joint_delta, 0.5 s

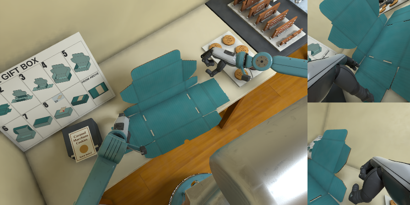R joints 38 61 -55 104 113 -6 -22, 523 -190 78, 24 66 -71, 86 20 48, 3, tips 17 21 106, 20 35 72, 6 44 74. L joints 30 49 -40 128 33 -72 33, 436 193 39, 0 0 -100, -92 39 0, 88, tips 16 4 125, 21 -99 125, 4 -99 126. Torso joints 293. Base. Camera 130 179 900, 39 -14 -91, -47 -88 -6

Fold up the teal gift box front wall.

R430524578557461420331500t500500500i499501499m500500501 L556504459455654574285502t499502499i500500500m500500500
